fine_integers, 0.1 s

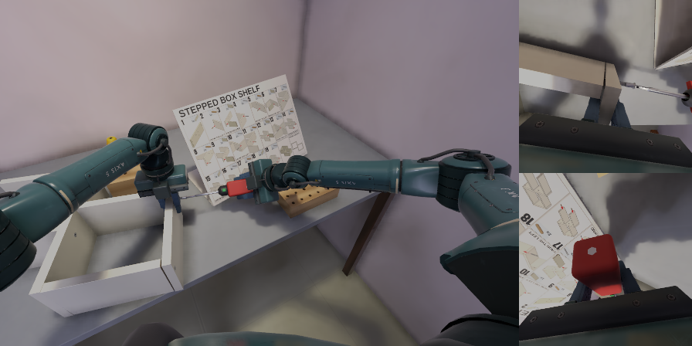R 583 -163 77, 60 49 -63, -76 10 -65, 42. L 571 27 84, -6 1 -100, -15 -99 0, 18. Base. Head -22 42. Camera 107 -32 577, 69 -28 -67, -37 -93 0
58300,-16339,7735,-16676,15138,-1572,4176,57062,2684,8427,-31256,2319,966,1778,0,0,0,-3823,7330

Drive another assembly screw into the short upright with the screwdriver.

58320,-16024,7835,-16689,15117,-1571,3183,57064,2688,8425,-31212,2348,951,0,-1,6,1,-3821,7325
